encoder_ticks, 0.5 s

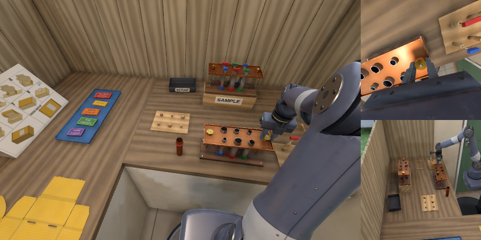R joints 18 28 91 0 61 165, 466 -133 154, 0 0 -100, -6 -100 0, 28. Torso joints 518. Base. Camera 19 166 702, 66 11 -74, 17 -99 0
2254,2371,3079,2047,2740,3928,28,518,0,0,2048

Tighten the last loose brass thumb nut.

2256,2372,3075,2052,2747,3915,43,518,0,0,2048
